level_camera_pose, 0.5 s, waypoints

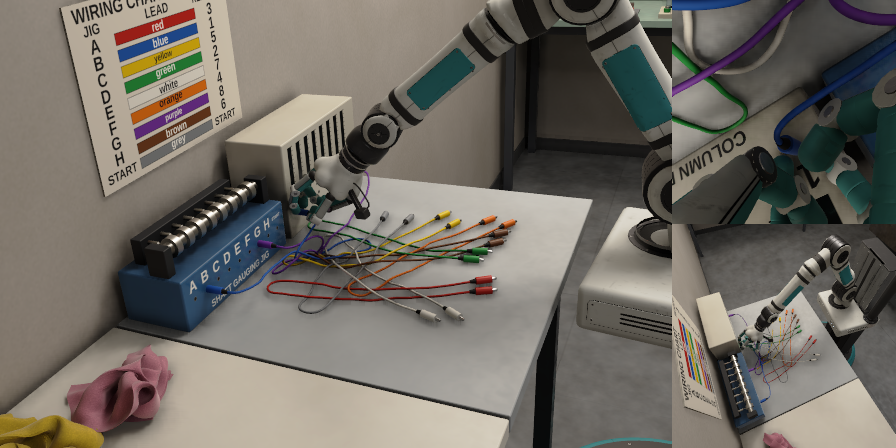R -106 614 1341, -63 74 23, -69 -67 26, 32, tips 0 28 100, 26 -8 108, 16 19 145, -13 16 143, -26 -9 108. Camera 666, -3 43 90, 100 8 0
R474654585437574523431433526032t500500500i500500500m500500500r500500500l500500500

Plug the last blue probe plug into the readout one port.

R474652585438575522429434525044m500501501r493516507l500500501
